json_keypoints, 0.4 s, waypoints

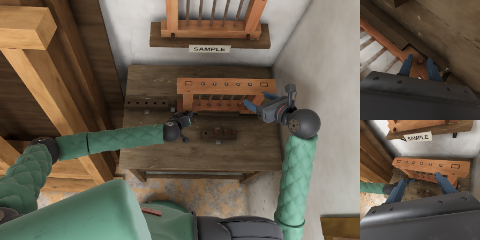R 549 -390 421, 66 44 -61, 45 -88 -15, 78. L 632 -148 56, 67 -36 -65, 0 87 -49, 36. Base. Camera 141 -118 1271, 35 0 -94, 2 -100 0
{"right": {"points": [469.2, -442.7, 494.4, 526.6, -346.9, 428.8, 570.4, -433.2, 414.1]}, "left": {"points": [551.8, -104.5, 133.3, 632.3, -123.5, 41.9, 632.2, -172.8, 69.5]}, "base": [0.0, 0.0, 0.000]}

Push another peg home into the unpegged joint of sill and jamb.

{"right": {"points": [482.6, -390.0, 426.9, 565.3, -348.3, 345.3, 567.8, -405.9, 339.0]}, "left": {"points": [503.4, -87.2, 148.6, 582.6, -102.6, 55.4, 582.1, -153.2, 80.4]}, "base": [0.2, 0.0, 0.000]}
